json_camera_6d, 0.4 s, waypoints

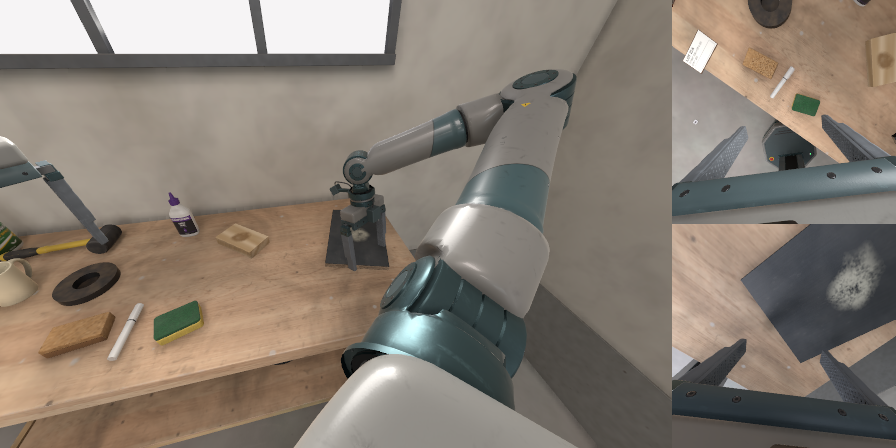R 95 87 666, 15 87 47, 70 -43 56, 128. L -447 56 339, 0 79 61, 54 -51 67, 128. Camera 543, 0 -79 -61
{"right": {"position": [0.095, 0.087, 0.666], "rotation": [-0.693, -0.248, 0.677, 0.705, -0.432, 0.563], "gripper": 0.128}, "left": {"position": [-0.447, 0.056, 0.339], "rotation": [-0.843, -0.329, 0.425, 0.538, -0.514, 0.668], "gripper": 0.128}}

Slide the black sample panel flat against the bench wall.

{"right": {"position": [0.005, 0.003, 0.778], "rotation": [-0.945, -0.137, 0.295, 0.318, -0.581, 0.749], "gripper": 0.128}, "left": {"position": [-0.446, 0.056, 0.339], "rotation": [-0.843, -0.330, 0.425, 0.538, -0.515, 0.667], "gripper": 0.128}}
